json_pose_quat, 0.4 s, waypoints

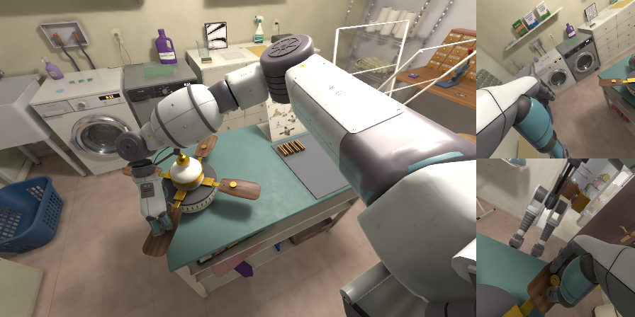R 496 69 122, 0 2 -100, -98 20 0, 30, tips 21 33 153, 34 83 155, 9 83 155. L 454 477 558, 0 0 -100, -100 0 0, 119, tips 21 14 152, 30 -130 154, 6 -130 154. Base. Head -25 46. Camera 153 -34 682, 63 -29 -72, -42 -91 0
{"right": {"position": [0.496, 0.069, 0.122], "rotation": [0.007, -0.631, 0.776, 0.009], "gripper": 0.030, "thumb": [0.021, 0.033, 0.153], "index": [0.034, 0.083, 0.155], "middle": [0.009, 0.083, 0.155]}, "left": {"position": [0.454, 0.477, 0.558], "rotation": [0.002, -0.707, 0.707, 0.000], "gripper": 0.119, "thumb": [0.021, 0.014, 0.152], "index": [0.030, -0.130, 0.154], "middle": [0.006, -0.130, 0.154]}, "base": [0.000, 0.000, 0.000], "head": [-0.437, 0.804]}

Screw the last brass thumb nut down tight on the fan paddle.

{"right": {"position": [0.496, 0.070, 0.122], "rotation": [0.002, -0.887, 0.461, 0.003]}, "left": {"rotation": [0.001, -0.707, 0.707, -0.001]}, "head": [-0.436, 0.804]}
